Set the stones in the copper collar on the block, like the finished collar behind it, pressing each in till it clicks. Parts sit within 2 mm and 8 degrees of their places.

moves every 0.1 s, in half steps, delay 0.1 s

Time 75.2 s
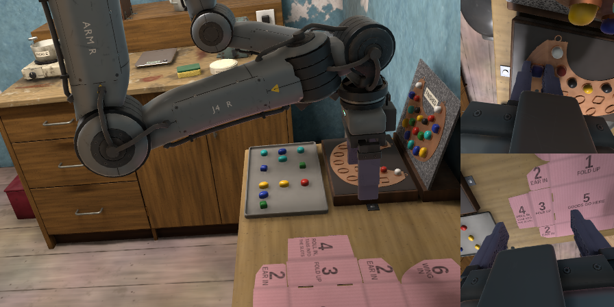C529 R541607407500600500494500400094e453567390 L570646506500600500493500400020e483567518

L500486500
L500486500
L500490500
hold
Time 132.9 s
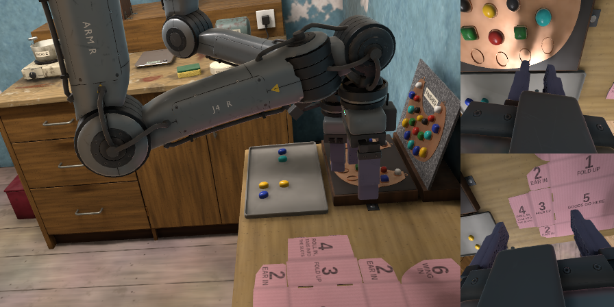C529 R541607407500600500494500400094e453567390 L541641472500600500475500403024e468568518

L403512519500486500500
L414514517500486500500
L426516515500486500500
L443520512500488502500
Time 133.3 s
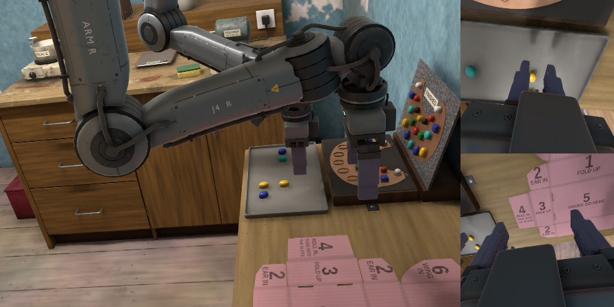C529 R541607407500600500494500400094e453567390 L519644477500600500487500401024e450564530

L460520507500492502500
L479516502502496500500
L491512502
L500506502500500500500
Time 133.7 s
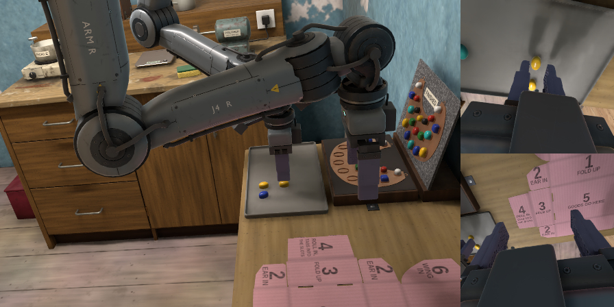C529 R541607407500600500494500400094e453567390 L514647478500600500491500400024e447563532

hold
hold
L500508500
L500518502
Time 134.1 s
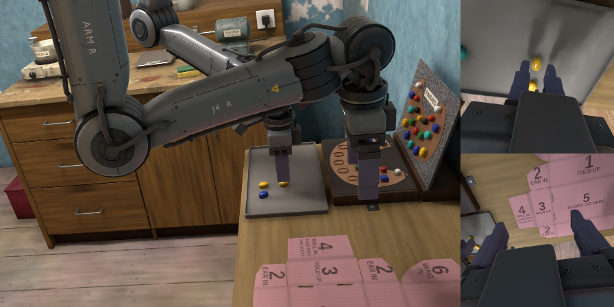C529 R541607407500600500494500400094e453567390 L513648478500600500491500400024e447563532

L500520502
L500520500
L502514500
L500508500
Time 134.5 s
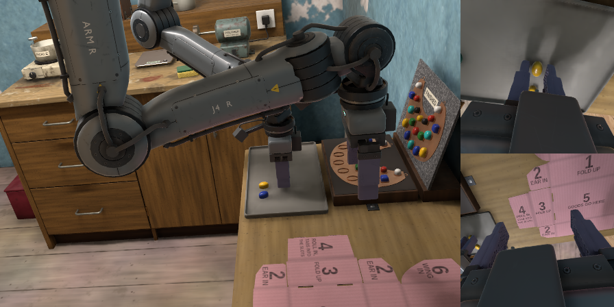C529 R541607407500600500494500400094e453567390 L513652478500600500491500400024e448564531

L500504500
hold
hold
L500500500500500500476
hold
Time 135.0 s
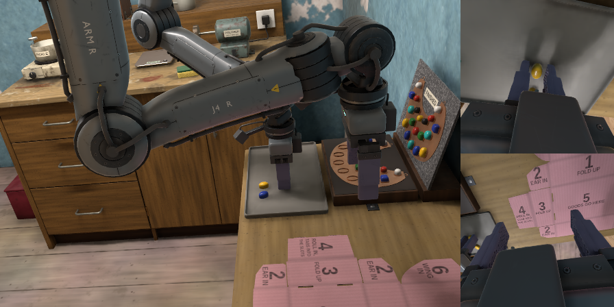C529 R541607407500600500494500400094e453567390 L514653478500600500491500400024e448564531

hold
hold
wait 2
L500498500
L500490500
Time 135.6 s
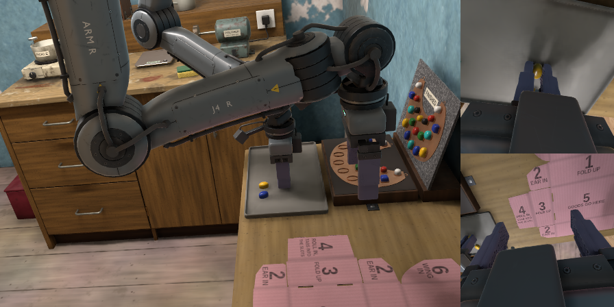C529 R541607407500600500494500400094e453567390 L514653478500600500491500400014e448564531

L502478502
L513466508
L527460519
L549464531
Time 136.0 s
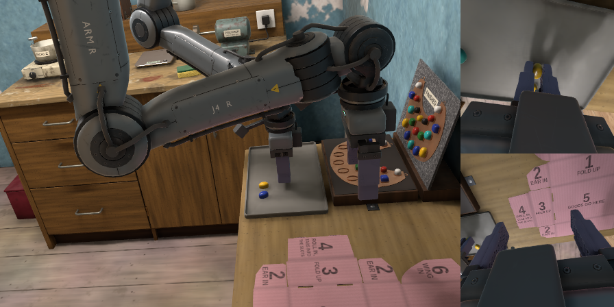C529 R541607407500600500494500400094e453567390 L515648479500600500491500400014e447563531

L567470543
L577478547500498500500
L578486549
L576492551
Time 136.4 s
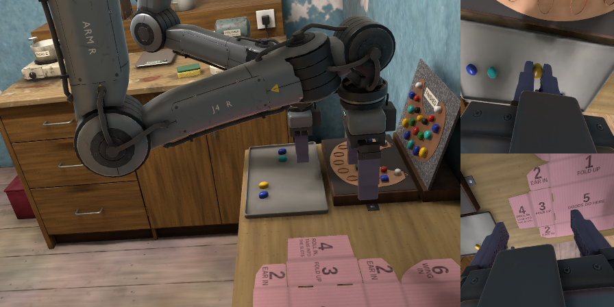C529 R541607407500600500494500400094e453567390 L528641487500600500492500400014e449565526

L576494551
L571498546
L562502538500498500500
L547504529
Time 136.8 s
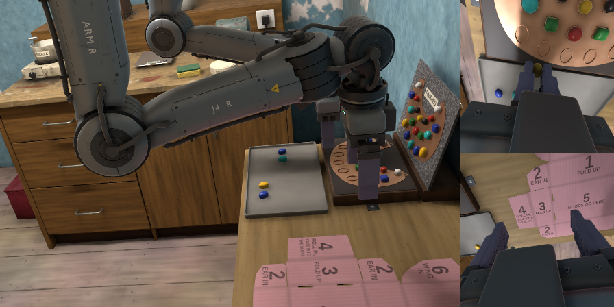C529 R541607407500600500494500400094e453567390 L545640498500600500492500400014e459567520

L536504523
L522506514
L509506508
L504504503
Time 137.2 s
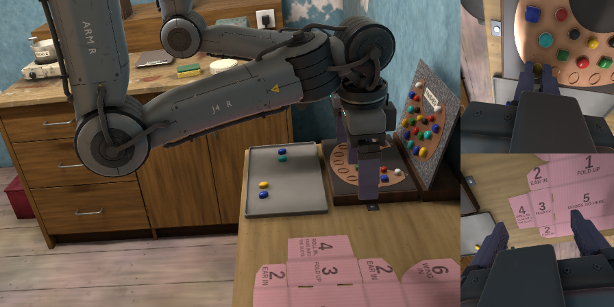C529 R541607407500600500494500400094e453567390 L553641503499600500493499400014e466568518

hold
L500500500
hold
hold
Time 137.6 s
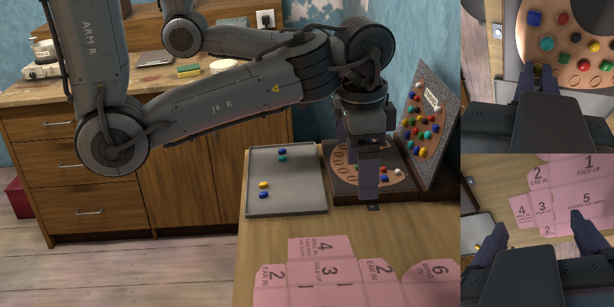C529 R541607407500600500494500400094e453567390 L553642504500600500493500400014e466568518

hold
L500506500
L498514500
L498514500
L500512500
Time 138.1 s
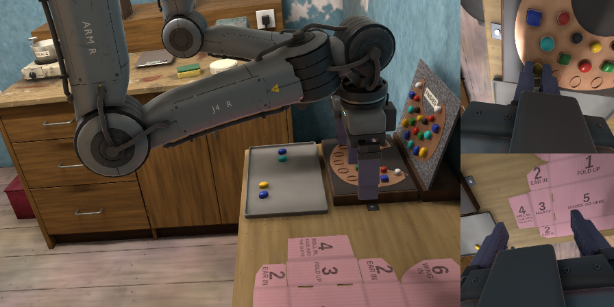C529 R541607407500600500494500400094e453567390 L553643504500600500493500400014e467568518

L500510500
L500508500500500500510
L500504500500500500506
hold
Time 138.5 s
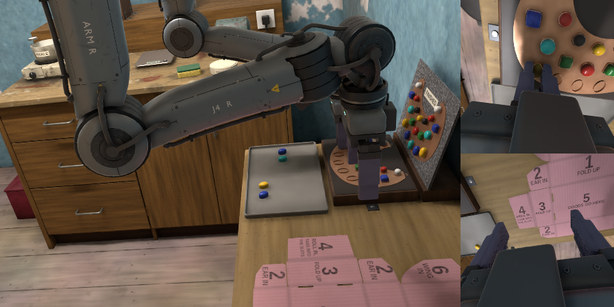C529 R541607407500600500494500400094e453567390 L553646503500600500493500400014e467568518

hold
L500500500
hold
hold
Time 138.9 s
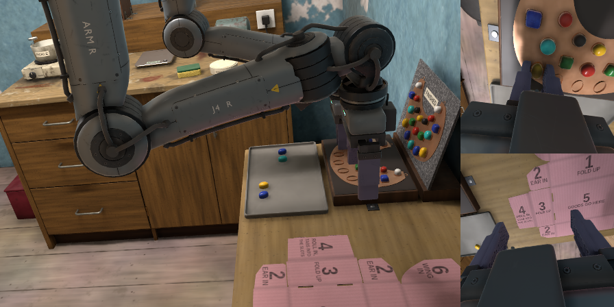C529 R541607407500600500494500400094e453567390 L553646504500600500493500400020e467568518

L500492500
L500486500
L500486500
L498490500
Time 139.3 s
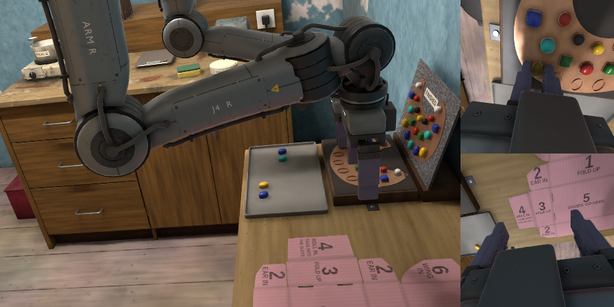C529 R541607407500600500494500400094e453567390 L553644504500600500493500400020e467568518

hold
L500498500
L500500500500500500480
hold
L500500500
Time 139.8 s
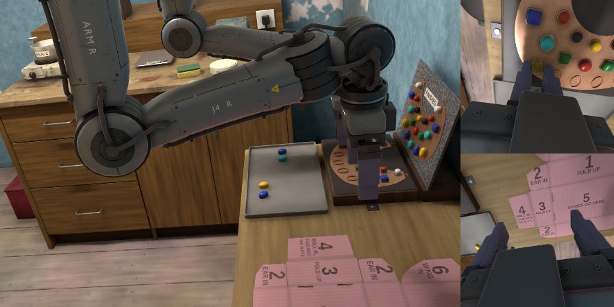C529 R541607407500600500494500400094e453567390 L553643504500600500493500400020e466568518

hold
hold
hold
hold
L500506500
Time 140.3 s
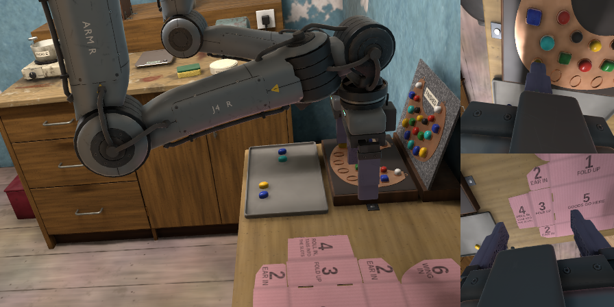C529 R541607407500600500494500400094e453567390 L553643504500600500493500400000e466568518

L498512500
L496518501
L492524501
L489530502
